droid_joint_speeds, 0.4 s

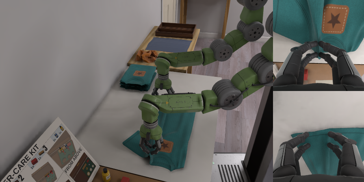R joints -9 -9 50 49 144 110 -12, 495 -130 30, 0 0 -100, -97 25 0, 50, tips 19 -33 147, 18 33 147, -18 33 147, -18 -33 146. L joints 9 13 29 52 39 -116 15, 559 274 54, 0 0 -100, -97 25 0, 0, tips 19 7 145, 18 -8 145, -18 -8 145, -18 8 145. Torso joints 778. Base. Camera 538 1052 916, 8 -82 -57, -100 -6 -5

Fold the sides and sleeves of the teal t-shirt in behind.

[-0.01, 0.00, -0.06, 0.02, 0.04, -0.09, 0.07, 0.60, 0.000, 0.000, 0.000, 0.000, 0.000, 0.000, 0.000, 0.000, 0.000, 0.000, 0.000, 0.000, 0.00, 0.00, 0.00, 0.00, 0.00, 0.00, 0.00, 1.00, 0.000, 0.000, 0.000, 0.000, 0.000, 0.000, 0.000, 0.000, 0.000, 0.000, 0.000, 0.000, 0.000, 0.000, 0.000, 0.000]
